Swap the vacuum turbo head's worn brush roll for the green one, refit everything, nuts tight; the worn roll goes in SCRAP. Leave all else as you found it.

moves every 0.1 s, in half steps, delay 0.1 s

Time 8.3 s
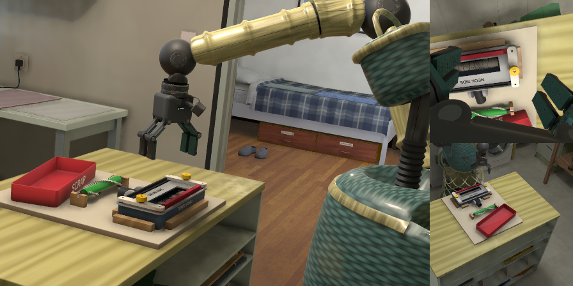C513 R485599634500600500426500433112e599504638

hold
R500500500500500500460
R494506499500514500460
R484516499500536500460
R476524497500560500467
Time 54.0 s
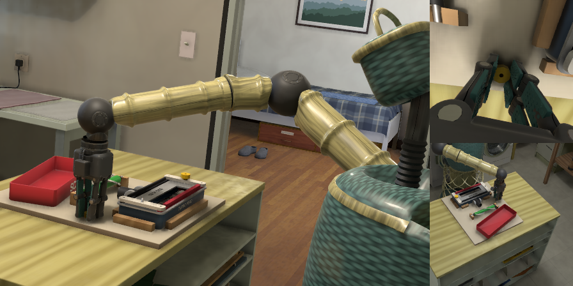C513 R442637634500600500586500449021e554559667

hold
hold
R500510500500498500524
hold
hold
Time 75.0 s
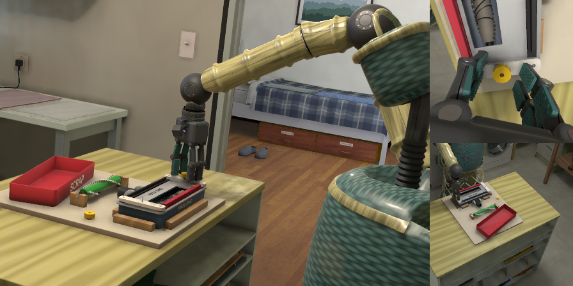C513 R497624692500600500440500580052e595512650

R500498500500608500500
R500498500502600500500e453486433
R498498498502558500500
hold
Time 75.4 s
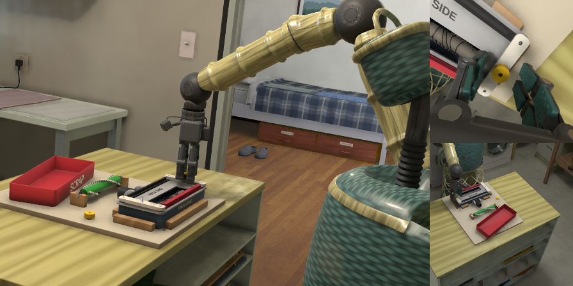C513 R497624692500600500516500599052e584508634

R502502502500502500500
hold
R498500498500500500460
R498498498500498500460
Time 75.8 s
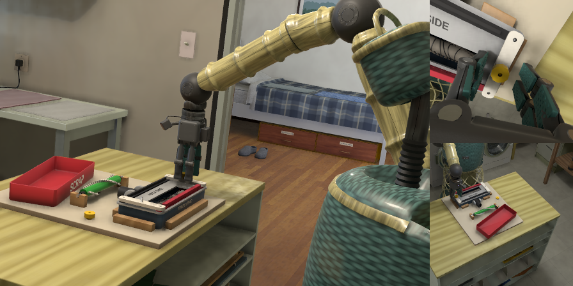C513 R497624692500600500525500597052e583508633

R500500500500498500460
R500500500500500500460
hold
hold
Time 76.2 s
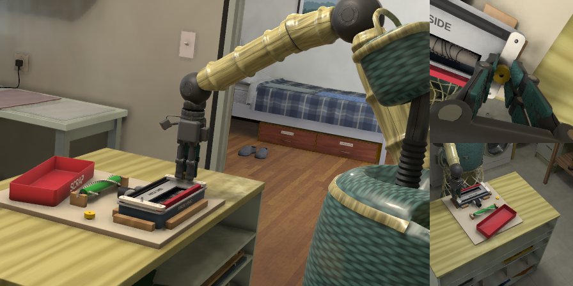C513 R497624692500600500524500597022e583508633

R502500500500490500500
R502500500500450500500
R502502500500410498500e544512562
R502502500500392498500
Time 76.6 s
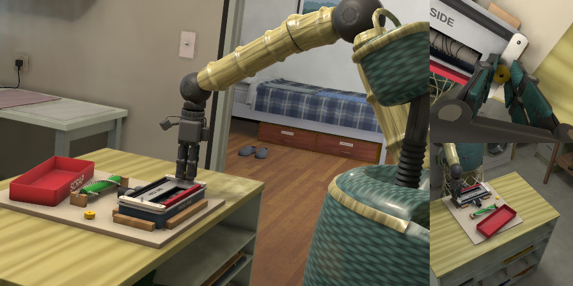C513 R497624692500600500508500600021e585508636

R502502502500390500500e551526576
R502502502498388500500
R502502502498388498500e545536575
R502502500500390498500
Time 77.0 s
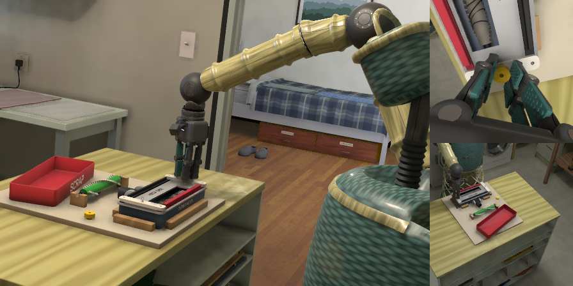C513 R497624692500600501440500580021e596513651

R502502500498390500500e538542569
R502502500498388500500
R502504502498390498500e531548564
R500504502498390498500
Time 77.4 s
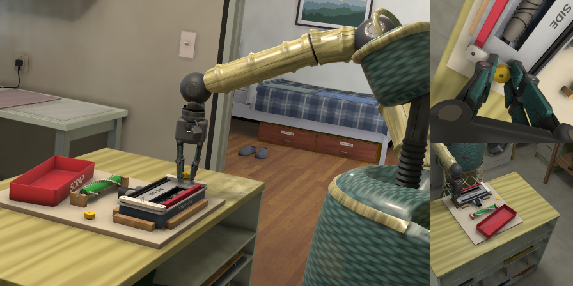C513 R497623692500600501400500499021e604521665

R500504502498390498500e525550556
R502504502498388500500
R502504502498388500500e519548547
R502504500500390500500e515548544
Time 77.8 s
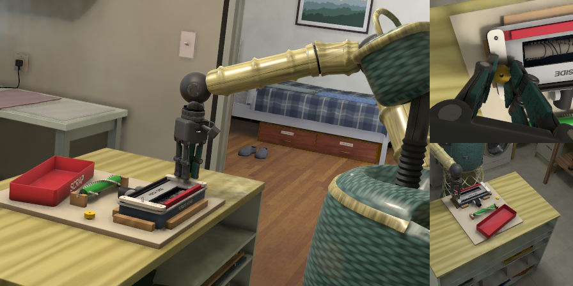C513 R497623692500600500434500425021e610531677

R502504500500390500500
R500504502500390500500e511546537
R500504502498388500500
R502504502498392500500e508544530
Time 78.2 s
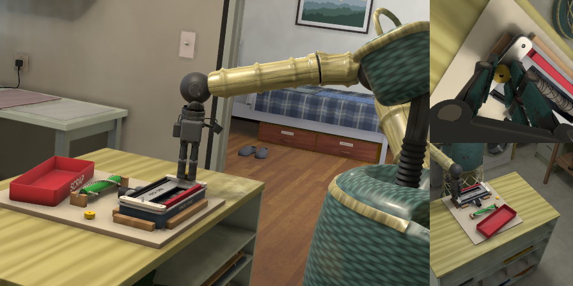C513 R497623692500600500512501401021e613541685

R500504500500394500500
R500504500500394500500e504542528
R500504500500394500500
R500504502498394500500e503540523
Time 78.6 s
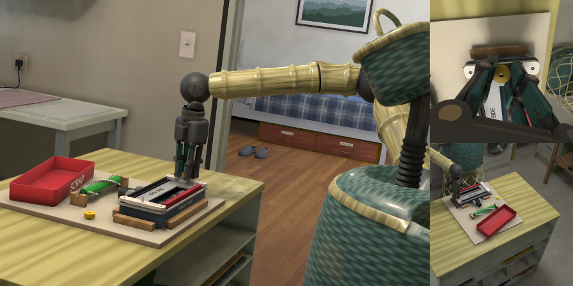C513 R497623692500600500574500432021e615549691

R500504502498394500500
R500504500500394500500e502536519
R500506500500396500500
R500506500498394500500e501534516
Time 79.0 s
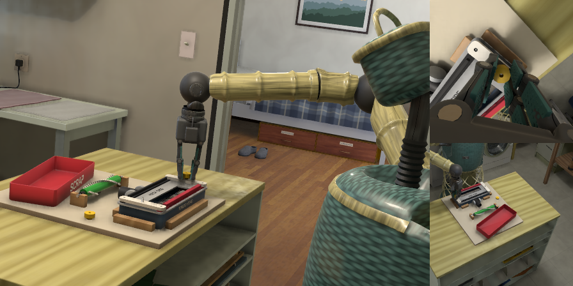C513 R497623692500600501599500515021e616557695

R500506500498394500500
R500506500498394500500e499536516
R500506500498396500500
R500506500498418500500
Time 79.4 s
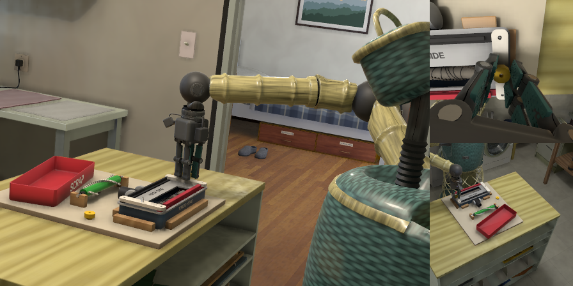C513 R497623692500600501558500581021e616563699

R500506500500460500500
hold
hold
R500506500498500500530
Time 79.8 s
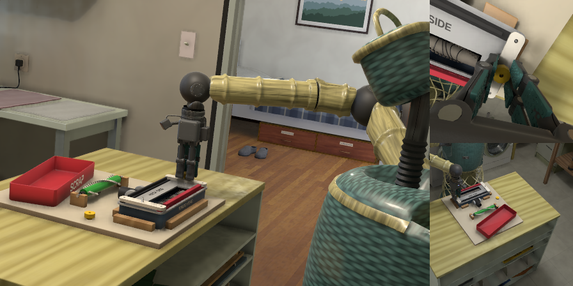C513 R497623692500600501524499597021e616565700

hold
hold
hold
R498498498502508500500
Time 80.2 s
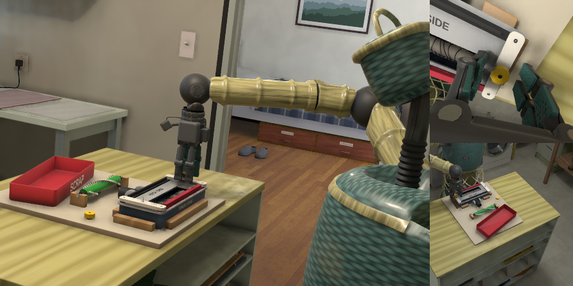C513 R497624693500600500524500597051e616566700

R500498500502544500500e498492498
R500498500500584498500
R500498498500602498500e501474488
R498500498500606500500
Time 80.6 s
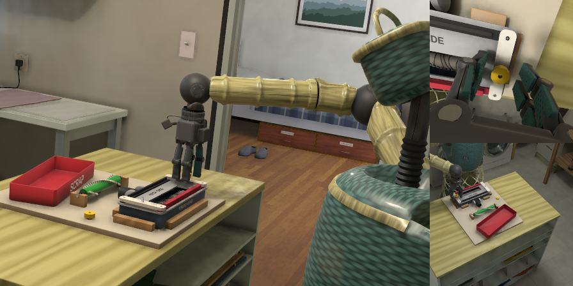C513 R497623693500600500545500589051e616564699

R500500500502606500500e501474488
R500498500502604500500
R500500498500606500500e499468484
R500500498500606500500e497470483
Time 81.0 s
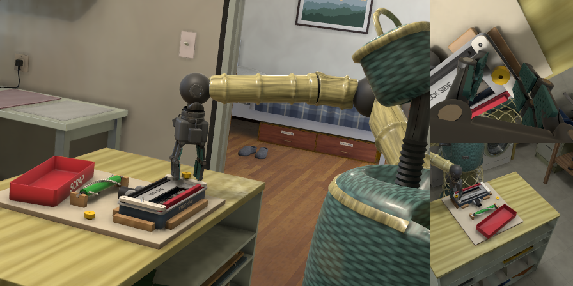C513 R497623693500600501598500520051e616557696

R500498500500606498500
R500498500500604498500e494466480
R498498500502606500500
R500500498502604500500e496466479
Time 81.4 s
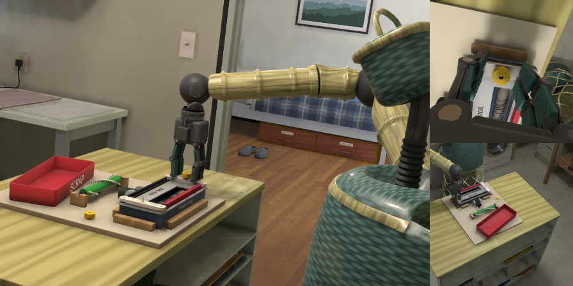C513 R497623693500600500583500444051e615550692

R500498498500604500500
R500500500500610500500e492462472
R500498500502612500500
R498498498502610500500e489458467
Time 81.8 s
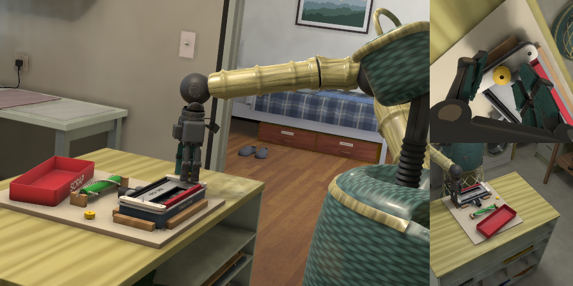C513 R497624693500600500517500401051e614542686

R498498498500608500500
R500500500500610500500e484458462
R500498500500610500500
R500498500500610500500e479456455
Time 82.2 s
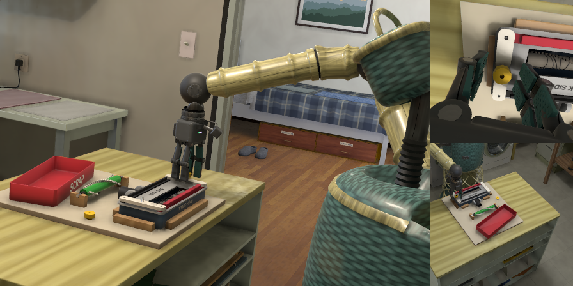C513 R497624692500600500438500421051e610532678

R500498500500612500500
R500500500502610500500e474456448
R500498498502610500500
R498498498500610500500e467460442
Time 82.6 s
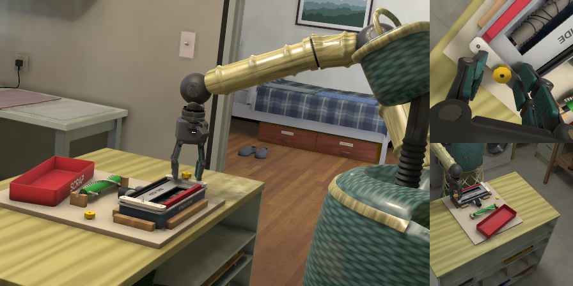C513 R497624692500600500401500484051e605523667

R498498500500588500500
R500498500500546500500
R502500500
hold
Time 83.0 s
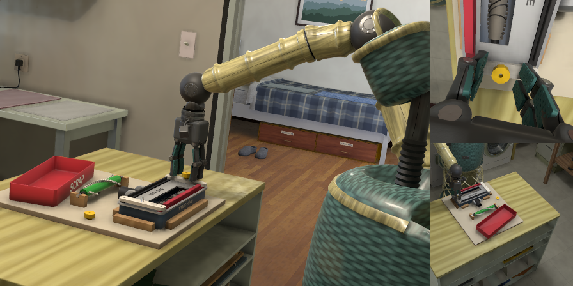C513 R497624692500600500415500553051e599516658

hold
R498500498500500500460
R498500500500500500460
R500500500500500500460
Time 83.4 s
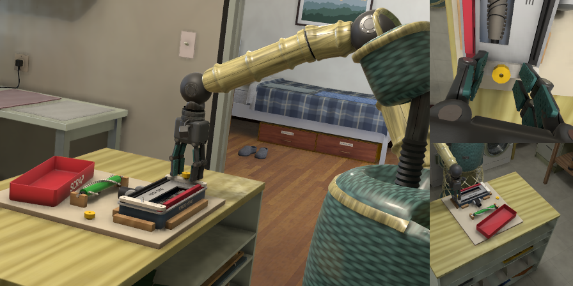C513 R497624692500600500415500553051e600516658

R500498500500500500467
hold
hold
R500498498500484500500
